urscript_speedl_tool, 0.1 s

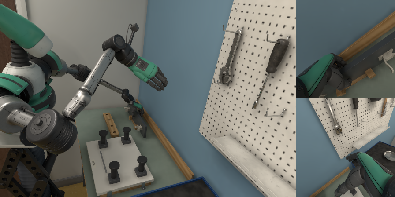R 48 277 775, 25 67 70, 89 13 -44, 96, tips 15 -12 123, 21 106 124, 4 106 125, -13 107 122, -28 104 102. L 6 820 1350, 0 100 -1, -93 0 -37, 34, tips 15 -22 124, 21 -70 125, 4 -71 125, -12 -71 122, -28 -73 109. Base. Camera 852, 5 44 90, 99 -11 0

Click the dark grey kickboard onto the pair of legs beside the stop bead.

speedl(in_tool([0.000, 0.000, 0.000, 0.00, 0.00, 0.00]), a=5) # right
rq_move(0) # right
set_thumb([0.000, 0.000, 0.000]) # right
set_index([0.000, 0.000, 0.000]) # right
set_middle([0.000, 0.000, 0.000]) # right
set_ring([0.000, 0.000, 0.000]) # right
set_little([0.000, 0.000, 0.000]) # right
speedl(in_tool([-0.002, 0.002, 0.009, 0.00, 0.00, 0.00]), a=5) # left
rq_move(187) # left
set_thumb([0.000, -0.010, 0.000]) # left
set_index([0.000, 0.015, 0.000]) # left
set_middle([0.000, 0.015, 0.000]) # left
set_ring([0.000, 0.017, 0.000]) # left
set_little([0.000, 0.016, 0.000]) # left
set_base([0.000, 0.000, 0.00])
